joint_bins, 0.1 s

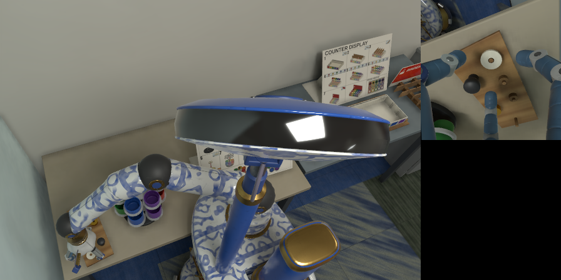R joints -69 56 13 77 -15 48 46, 186 545 57, 0 -1 -100, 76 64 0, 67, tips 0 -41 147, 36 21 147, -36 21 147. Torso joints 582. Base. Camera -292 381 1298, 51 -28 -82, -39 -92 7

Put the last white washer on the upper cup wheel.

128 128 128 128 128 128 128 121 128 128 128 128 128 128 128 128 128 128 128 128 128
